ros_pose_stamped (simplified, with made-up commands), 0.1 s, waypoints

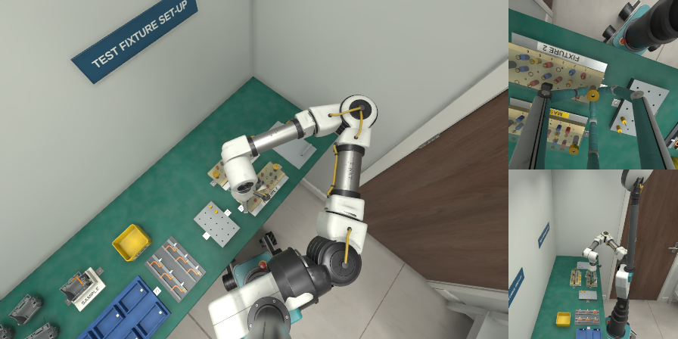R 353 -82 63, 0 0 -100, -20 98 0, 20, tips 0 -17 198, 14 8 199, -14 8 199. Base. Camera 150 -29 940, 33 -15 -93, -42 -91 0
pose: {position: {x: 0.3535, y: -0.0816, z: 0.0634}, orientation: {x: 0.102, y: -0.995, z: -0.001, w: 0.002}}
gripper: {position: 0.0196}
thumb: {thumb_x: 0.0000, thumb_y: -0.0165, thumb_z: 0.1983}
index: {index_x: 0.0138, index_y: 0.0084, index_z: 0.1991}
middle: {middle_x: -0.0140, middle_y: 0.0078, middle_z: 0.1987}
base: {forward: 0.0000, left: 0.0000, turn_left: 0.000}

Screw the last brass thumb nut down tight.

pose: {position: {x: 0.3539, y: -0.0822, z: 0.0637}, orientation: {x: 0.172, y: -0.985, z: -0.001, w: 0.001}}
gripper: {position: 0.0204}
thumb: {thumb_x: 0.0000, thumb_y: -0.0176, thumb_z: 0.1983}
index: {index_x: 0.0149, index_y: 0.0084, index_z: 0.1992}
middle: {middle_x: -0.0150, middle_y: 0.0078, middle_z: 0.1987}
base: {forward: 0.0004, left: 0.0003, turn_left: 0.000}
